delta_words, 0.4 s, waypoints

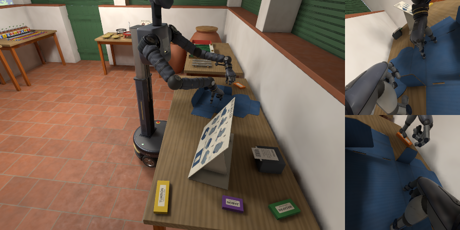R 356 764 1302, 1 100 0, 87 -1 49, 60, tips 13 -5 125, 14 95 127, 7 45 63, -10 43 56, -22 41 51. L 483 701 1463, 4 97 -23, -7 23 97, 28, tips 16 -17 107, 16 -77 107, 6 -43 74, -10 -40 66, -21 -39 59. Base. Camera 780, 0 57 82, 100 0 0

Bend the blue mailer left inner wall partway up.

R left 2 down 12 tipleft 1 close 2t503502501i501503500m500499505r500499503l502499503 L left 30 down 20 away 80 tipaway 4 cw 6 tipleft 1 open 1t499501500i500500500m500500500r500500500l500500500 B500500500
